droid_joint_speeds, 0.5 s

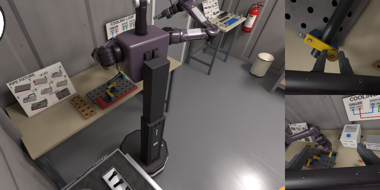R joints 87 125 -59 123 -50 50 -78, 374 -381 566, 62 61 -50, 51 -79 -33, 110. L joints 61 -6 -73 45 -81 -34 79, 504 -60 114, 0 0 -100, 82 58 0, 27. Torso joints 933. Base. Camera -759 553 1126, 58 -41 -70, -57 -82 0

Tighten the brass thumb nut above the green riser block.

[0.00, 0.00, 0.00, 0.00, 0.00, 0.00, 0.00, 0.00, 0.16, 0.01, -0.37, 0.05, 0.09, 0.37, -1.93, 1.00, 0.000, 0.000, 0.000, 0.000]
